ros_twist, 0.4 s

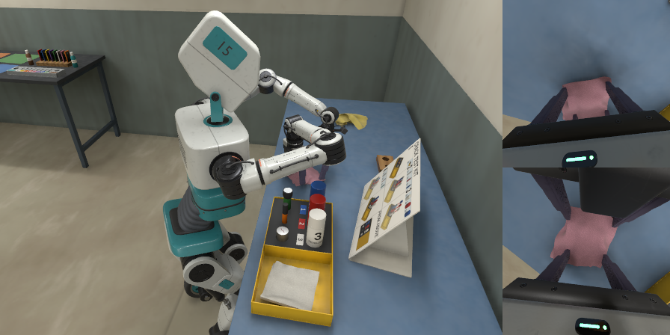R 400 10 22, 12 1 -99, 9 -100 0, 80. L 492 19 23, -16 -1 -99, 8 -100 0, 95. Base. Camera -168 -1048 888, 27 78 -57, 94 -33 -1

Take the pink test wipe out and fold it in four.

right_twist: {linear: {x: 0.002, y: 0.001, z: 0.070}, angular: {x: 0.00, y: 0.00, z: 0.00}}
right_gripper: {position: 0.080}
left_twist: {linear: {x: 0.001, y: 0.000, z: 0.070}, angular: {x: 0.00, y: 0.00, z: 0.00}}
left_gripper: {position: 0.095}
cmd_vel: {linear: {x: 0.000, y: 0.000}, angular: {z: 0.000}}
